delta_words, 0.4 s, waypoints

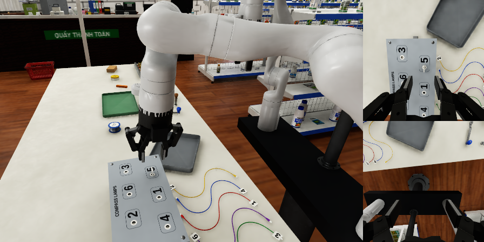R 220 224 827, 0 100 0, -19 0 98, 85. L -64 360 484, -10 99 13, 95 6 30, 45. Camera 528, 1 48 87, 100 -2 0

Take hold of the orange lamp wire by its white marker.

L left 4 down 53 away 9
